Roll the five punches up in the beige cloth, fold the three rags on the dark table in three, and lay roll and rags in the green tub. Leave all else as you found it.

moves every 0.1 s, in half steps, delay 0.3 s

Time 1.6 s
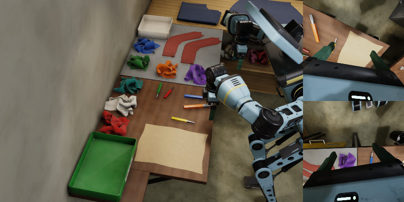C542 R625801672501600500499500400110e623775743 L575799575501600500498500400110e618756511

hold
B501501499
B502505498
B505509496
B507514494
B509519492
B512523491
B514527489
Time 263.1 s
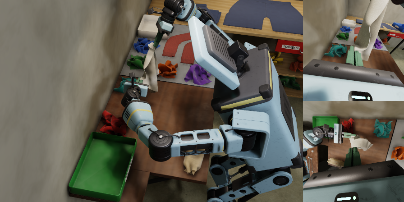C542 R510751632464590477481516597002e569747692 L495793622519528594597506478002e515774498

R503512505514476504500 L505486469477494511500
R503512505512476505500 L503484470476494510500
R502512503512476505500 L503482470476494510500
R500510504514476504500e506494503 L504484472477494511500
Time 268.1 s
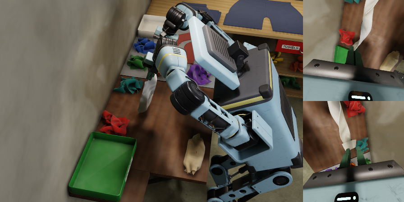C542 R513766638464593493408466522026e572752697 L504766591469593520593534483002e536719504

hold
hold
hold
R501502502497498499500 L500498500
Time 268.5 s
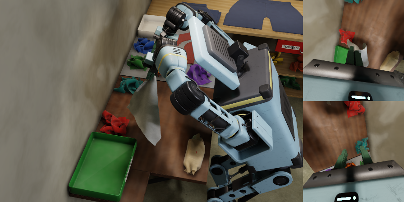C542 R513766638464593493408466522040e572752697 L504766591469593520592534483002e536719504

R500504504491498501500 Le494508501
R502508511482496501500 L501494502497500499500
R504514514472494500500 L503490501e491508508
R505518516465492500500 L504486502496498498500e492508510
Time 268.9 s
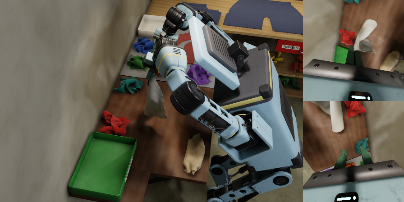C542 R513767638464593491408467522040e572752697 L504766591469593520592534483002e536719504

R504520514465490500500 L504486502496498498500e493508511
R503520512465490500500 L504486502496500498500e494506513
R503520510465492500500 L504486502496500498500e494506510
R505522509465492500500 L503488501496500498500e493506511
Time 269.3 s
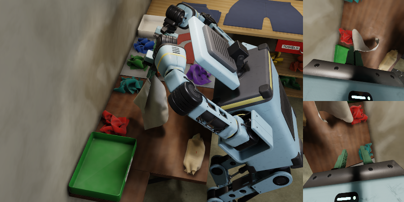C542 R514770641466588467407473524040e580762705 L505764592471594517593532483002e534721506

R505524509465492500500 L503488501496500498500e493506511
R505524509465492500500 L503486501496500498500e495506512
R504524507465492500500 L503488501496500498500e496506514
R503524505465492500500 L504488502496498498500e496506514
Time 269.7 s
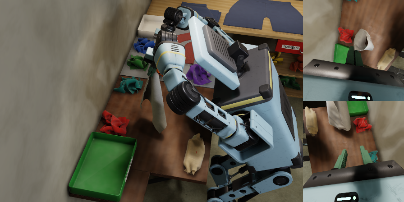C542 R515774643468578446406478524040e586769709 L505761592472595515594530482002e533722508

R505526504465492500500 L504486502496498498500e495504515
R505528501465490500500 L503486501496500498500e495506515
R505528501465490500500 L503488501495500499500e496506514
R504530500465492500500 L503490501
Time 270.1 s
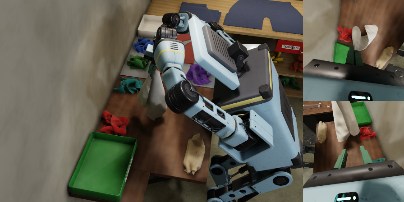C542 R516780644472561426404485524040e593778713 L506758592474596512594528482002e532724510

R503528498465492500500 L504486502496500498500
R505532497465492500500 L505486501496500498500
R504532495465492500500 L504486500496500498500
R504532495465492500500 L503486501496500498500
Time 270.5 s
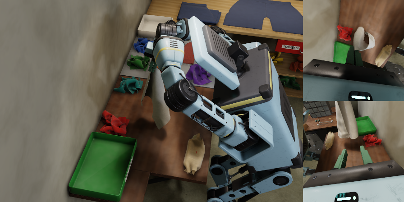C542 R517786644477540411403491521040e599785714 L507755592475596509595526481002e531725513

R505532493465492500500 L503486501496500498500
R507532492468492500500 L503488501496498498500
R505528493472492500500 L504490502496498498500
R503522494478494499500 L503492501
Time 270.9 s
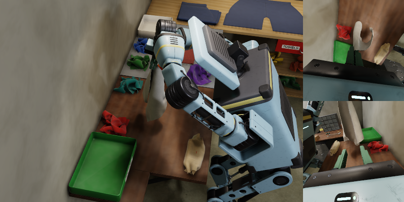C542 R518793643484513402401497516040e602797713 L507752593478597506595523481002e533723516

R501516495484496500500
R502510496491498501500e498506497 L500496500
L500498500499500498500
hold
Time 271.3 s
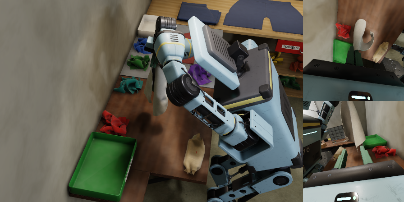C542 R519798642488497401401500512040e601803711 L508750593479598504596522481002e533722518

hold
hold
hold
hold
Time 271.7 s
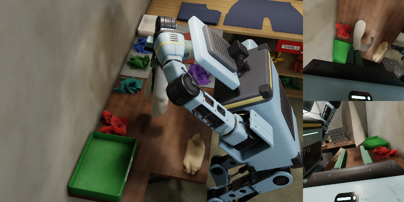C542 R519799641488494401401500512040e601804710 L508750593480598504596521481002e534722519

hold
hold
hold
hold
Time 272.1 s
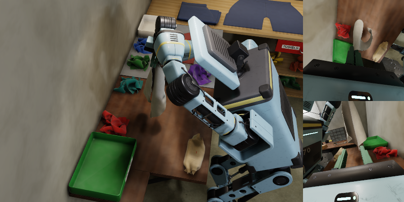C542 R519799641488494401401500512040e601804710 L508750593480598504596521481002e534722519

hold
hold
hold
hold
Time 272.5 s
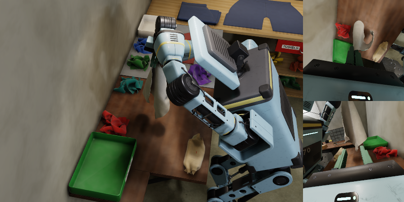C542 R519799641488495401401500512040e601804710 L508750593480598504596521481002e534722519

hold
hold
hold
hold
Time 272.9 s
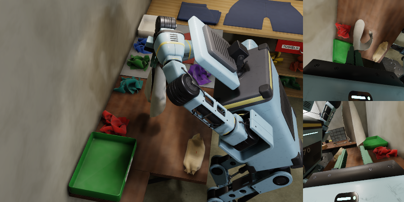C542 R519799641488495401401500512040e601804710 L508750593480598504596521481002e534722519

hold
hold
hold
hold
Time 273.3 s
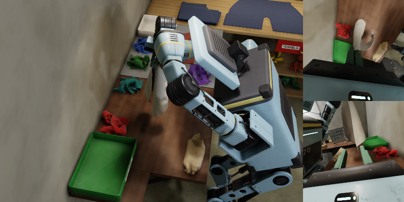C542 R519799641488495401401500512040e601804710 L508750593480598504596521481002e534722519

hold
hold
hold
hold
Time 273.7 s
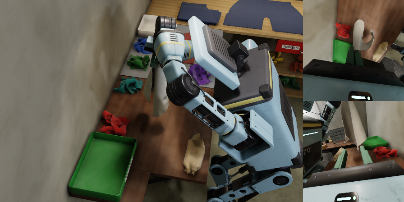C542 R519799641488495401401500512040e601804710 L508750593480598504596521481002e534722519

hold
hold
hold
hold
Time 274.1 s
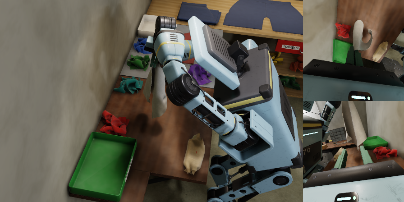C542 R519799641488495401401500512040e601804710 L508750593480598504596521481002e534722519

hold
hold
hold
hold
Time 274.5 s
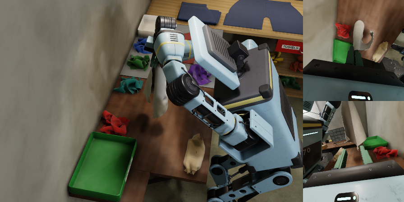C542 R519799641488495401401500512040e601804710 L508750593480598504596521481002e534722519

hold
hold
hold
hold
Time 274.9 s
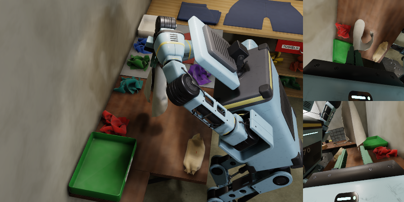C542 R519799641488495401401500512040e601804710 L508750593480598504596521481002e534722519

hold
hold
hold
hold
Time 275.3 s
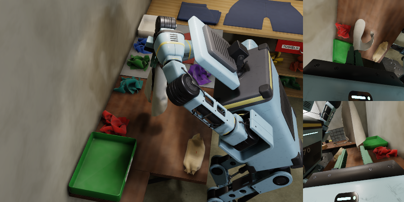C542 R519799641488495401401500512040e601804710 L508750593480598504596521481002e534722519

hold
hold
hold
hold
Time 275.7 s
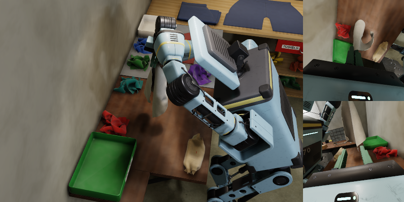C542 R519799641488495401401500512040e601804710 L508750593480598504596521481002e534722519

hold
hold
hold
hold
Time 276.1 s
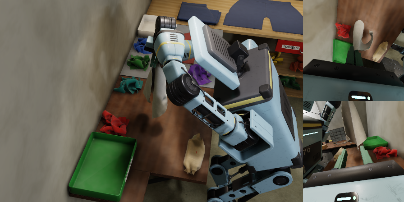C542 R519799641488495401401500512040e601804710 L508750593480598504596521481002e534722519

hold
hold
hold
hold
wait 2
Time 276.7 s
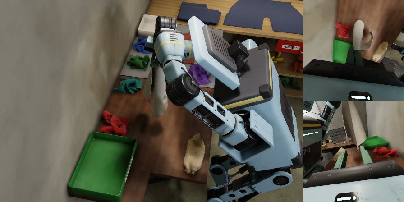C542 R519799641488495401401500512040e601804710 L508750593480598504596521481002e534722519

hold
hold
hold
hold
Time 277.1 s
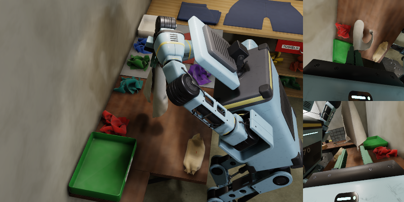C542 R519799641488495401401500512040e601804710 L508750593480598504596521481002e534722519

hold
hold
hold
hold
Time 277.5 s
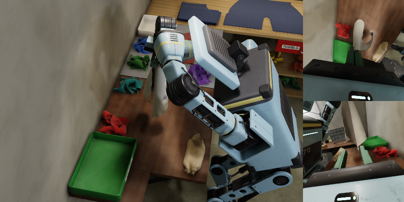C542 R519799641488495401401500512040e601804710 L508750593480598504596521481002e534722519

hold
hold
hold
hold
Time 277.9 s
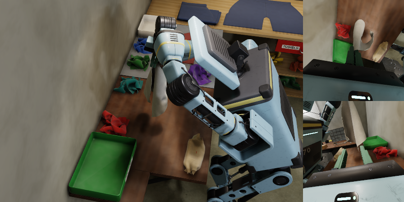C542 R519799641488495401401500512040e601804710 L508750593480598504596521481002e534722519

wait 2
R503498485502498499500
R506496466504496500500
R510496450506496499500
R511494440506496499500
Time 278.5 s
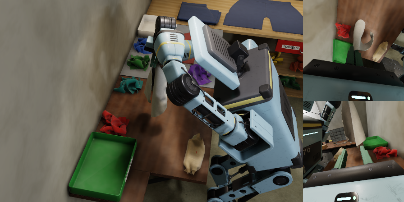C542 R519799641488495401401500512040e601804710 L508750593480598504596521481002e534722519

R511496436507494500500
R510496434509494499500
R510496434509494499500
R509496432507494500500
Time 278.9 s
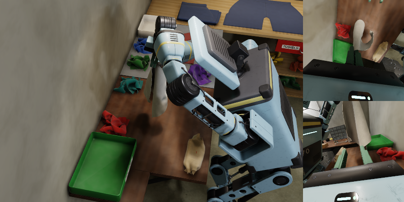C542 R521798630492499400400500508040e599804710 L508750593480598504596521481002e534722519

R507496433506496499500
R506498434504498500500e468496489
R504496435
R503498433
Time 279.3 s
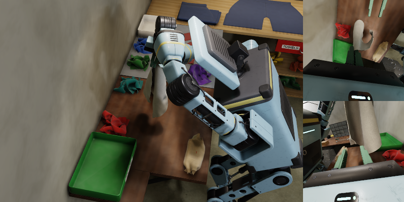C542 R523797613496506400400500504040e591805706 L508750593480598504596521481002e534722519

R501498442
R500500452
R499500463
R501500474
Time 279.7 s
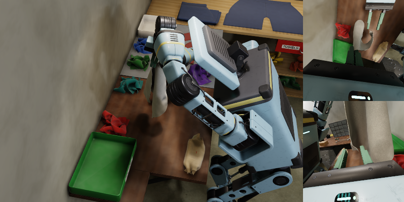C542 R524796601497506400400500503040e586805704 L508750593480598504596521481002e534722519

R499498487
hold
hold
hold
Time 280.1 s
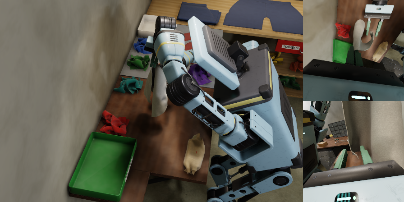C542 R524796594497506400400500503040e581806700 L508750593480598504596521481002e534722519

R501502502502500499460
hold
hold
hold
hold
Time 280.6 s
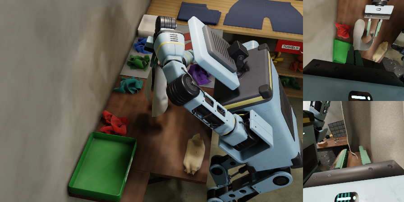C542 R524796594497507400400500503028e581806701 L508750593480598504596521481002e534722519

hold
hold
hold
hold
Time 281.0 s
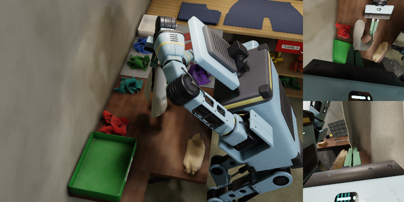C542 R524796594497507400400500503002e581806701 L508750593480598504596521481002e534722519

hold
hold
R499494503506500499500 L498500497
R496486509513500499500 L495500491501500497500
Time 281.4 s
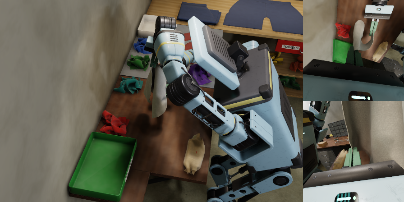C542 R524796594497507400400500503002e581806701 L508750593480598504596521481002e534722519

R494480517522502499500 L491502484
R493478520527504496500 L489504481500502496500
R493476520530504496500 L491504480501502495500
R492476521530504496500 L492504482501500495500
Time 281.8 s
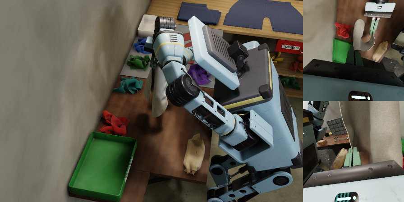C542 R523794596496516401400501504002e580799702 L507750591481598504596520481002e533723517

R489478520530504496500 L490506483
R491478519530504496500 L489508481500500496500
R490478518530502496500e483438494 L489510481501500495500
R488480516530502496500e484442493 L489512481501500495500
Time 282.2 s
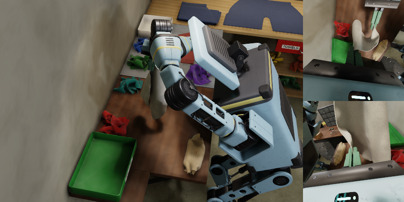C542 R521789600494538408400502507002e578786704 L505751587484599505597517480002e532724514

R488480516530504496500e480446486 L489512481501500495500
R487482517530504496500e482446485 L490514483501500495500
R487482517530504496500e480450482 L490516483500500496500
R486482515530504496500e478452478 L491516480500502496500
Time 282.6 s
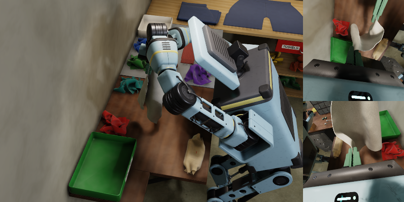C542 R519785604494555417400503509002e575776703 L503753584487599506597514480002e530726511

R485484514530504496500e479454475 L489518481501502495500
R484484512530502496500e479450473 L489520481501500495500
R482486513530502496500e476454467 L489522481500500496500
R482484513529504497500e478456466 L489520481500500496500
